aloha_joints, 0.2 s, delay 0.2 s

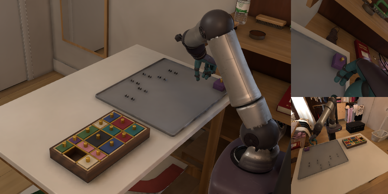R joints 11 36 -38 92 -17 47 82, 404 -403 102, 1 1 -100, -39 -92 -1, 26, tips 15 26 124, 23 67 126, 6 68 125, -10 40 66, -22 39 60. Torso joints 585. Base. Camera -55 990 880, 39 -75 -53, -87 -50 6
[0.197, 0.632, -0.666, 1.602, -0.305, 0.821, 1.435, 0.27, 0.015, 0.026, 0.124, 0.023, 0.067, 0.126, 0.006, 0.068, 0.125, -0.010, 0.040, 0.066, -0.022, 0.039, 0.060, 0.585, 0.000, 0.000, 0.000]

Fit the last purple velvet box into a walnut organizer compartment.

[0.511, 0.793, -0.611, 1.372, -0.224, 0.833, 1.325, 0.28, 0.015, 0.026, 0.124, 0.024, 0.068, 0.126, 0.006, 0.068, 0.125, -0.010, 0.041, 0.066, -0.021, 0.039, 0.060, 0.585, 0.000, 0.000, 0.000]
